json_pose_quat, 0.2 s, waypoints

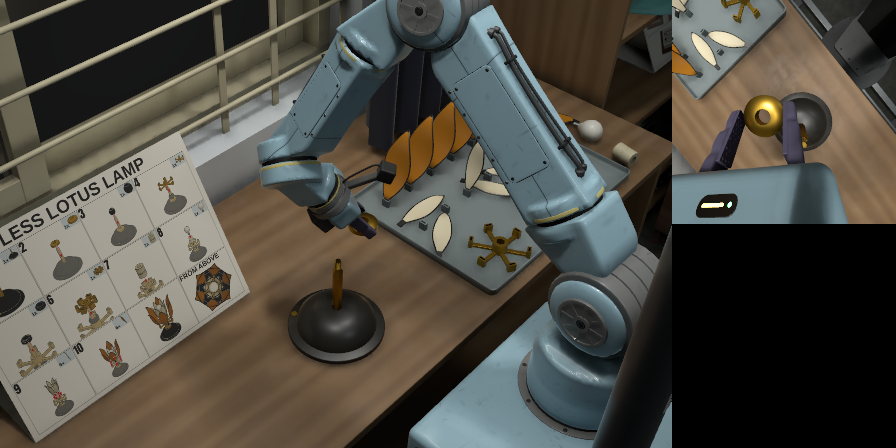R 449 -4 197, -31 -53 -79, -87 49 1, 45. Base. Camera -205 781 1139, 50 -54 -67, -73 -69 2
{"arm": {"position": [0.449, -0.004, 0.197], "rotation": [0.283, 0.477, -0.817, 0.159], "gripper": 0.045}, "base": [0.000, 0.000, 0.000]}

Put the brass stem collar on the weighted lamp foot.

{"arm": {"position": [0.456, 0.048, 0.192], "rotation": [0.283, 0.479, -0.816, 0.154], "gripper": 0.035}}
